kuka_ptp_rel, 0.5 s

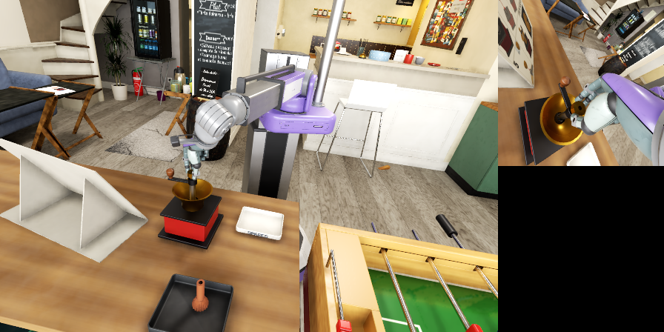R joints 33 92 241 -31 -113 121, 555 -445 209, 0 0 -100, -95 -32 0, 22, tips 15 29 122, 23 66 122, 6 66 123, -8 28 65, -17 31 57. Torso joints 710. Base. Camera 1230 -431 612, -85 19 -48, 16 98 10

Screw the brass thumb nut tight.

PTP_REL {A1 -1.01, A2 0.13, A3 -33.7, A4 -4.33, A5 9.77, A6 -16.55}
GRIP(25.0)
SET_thumb({thumb_x -0.7, thumb_y -16.4, thumb_z 4.4})
SET_index({index_x 1.2, index_y 7.2, index_z 1.7})
SET_middle({middle_x 0.2, middle_y 12.4, middle_z 4.0})
SET_ring({ring_x 0.2, ring_y -0.1, ring_z 0.8})
